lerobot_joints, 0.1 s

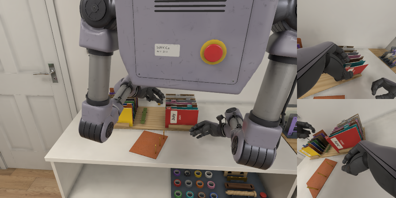R joints -12 -5 93 59 -59 -6, 352 -31 82, -19 86 -47, 98 13 -15, 4, tips 15 37 125, 21 57 125, 5 57 125, -12 57 122, -30 58 110. L joints -13 9 115 52 -55 16, 429 144 208, 5 -81 -59, -100 -5 -1, 32, tips 15 -22 125, 22 -70 126, 5 -69 125, -11 -40 66, -27 -38 59. Torso joints 713. Base. Camera -479 -27 690, 86 23 -46, 25 -97 -2
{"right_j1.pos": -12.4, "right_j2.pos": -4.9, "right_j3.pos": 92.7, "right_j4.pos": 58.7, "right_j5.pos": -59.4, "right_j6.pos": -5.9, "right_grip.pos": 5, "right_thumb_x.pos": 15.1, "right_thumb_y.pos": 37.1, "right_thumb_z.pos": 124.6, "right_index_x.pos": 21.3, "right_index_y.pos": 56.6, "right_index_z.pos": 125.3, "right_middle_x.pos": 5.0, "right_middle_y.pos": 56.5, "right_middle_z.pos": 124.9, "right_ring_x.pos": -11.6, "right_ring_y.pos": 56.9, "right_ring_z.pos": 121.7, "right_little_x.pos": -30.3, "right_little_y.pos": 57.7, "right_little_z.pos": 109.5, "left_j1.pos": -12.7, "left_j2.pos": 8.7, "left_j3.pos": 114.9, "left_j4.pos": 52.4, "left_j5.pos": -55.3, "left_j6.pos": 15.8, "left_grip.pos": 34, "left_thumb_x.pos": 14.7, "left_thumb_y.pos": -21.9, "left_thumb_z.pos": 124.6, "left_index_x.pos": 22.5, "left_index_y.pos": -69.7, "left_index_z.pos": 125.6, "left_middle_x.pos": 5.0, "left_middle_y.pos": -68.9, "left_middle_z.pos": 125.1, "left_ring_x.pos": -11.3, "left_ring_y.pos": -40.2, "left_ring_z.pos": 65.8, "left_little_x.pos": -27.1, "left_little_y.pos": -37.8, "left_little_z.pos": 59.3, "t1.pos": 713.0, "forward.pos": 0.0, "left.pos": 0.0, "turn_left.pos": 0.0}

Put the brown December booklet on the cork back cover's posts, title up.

{"right_j1.pos": -12.4, "right_j2.pos": -4.8, "right_j3.pos": 92.7, "right_j4.pos": 58.7, "right_j5.pos": -59.4, "right_j6.pos": -5.9, "right_grip.pos": 5, "right_thumb_x.pos": 15.2, "right_thumb_y.pos": 37.1, "right_thumb_z.pos": 124.7, "right_index_x.pos": 21.2, "right_index_y.pos": 56.7, "right_index_z.pos": 125.0, "right_middle_x.pos": 5.0, "right_middle_y.pos": 55.7, "right_middle_z.pos": 124.9, "right_ring_x.pos": -11.9, "right_ring_y.pos": 57.0, "right_ring_z.pos": 121.7, "right_little_x.pos": -30.6, "right_little_y.pos": 58.1, "right_little_z.pos": 109.5, "left_j1.pos": -6.4, "left_j2.pos": 8.8, "left_j3.pos": 106.2, "left_j4.pos": 52.9, "left_j5.pos": -51.9, "left_j6.pos": 15.7, "left_grip.pos": 16, "left_thumb_x.pos": 14.7, "left_thumb_y.pos": -31.9, "left_thumb_z.pos": 124.6, "left_index_x.pos": 21.8, "left_index_y.pos": -62.1, "left_index_z.pos": 125.6, "left_middle_x.pos": 5.0, "left_middle_y.pos": -58.9, "left_middle_z.pos": 125.1, "left_ring_x.pos": -11.3, "left_ring_y.pos": -40.2, "left_ring_z.pos": 65.9, "left_little_x.pos": -27.4, "left_little_y.pos": -37.7, "left_little_z.pos": 58.6, "t1.pos": 712.9, "forward.pos": -0.1, "left.pos": 0.2, "turn_left.pos": 0.0}
